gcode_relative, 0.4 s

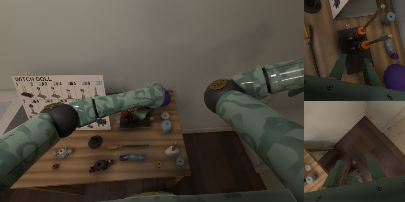R 354 -478 373, 28 -18 -94, -51 -86 1, 52. L 485 42 128, 25 35 -90, 89 -44 8, 37. Base. Head -3 52. Camera 124 -6 680, 61 -3 -79, -6 -100 0

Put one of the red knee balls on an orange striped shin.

T2 G91 G1 X-68.0 Y82.3 Z-17.4 A-0.3 B1.5 C-18.3 S40.2
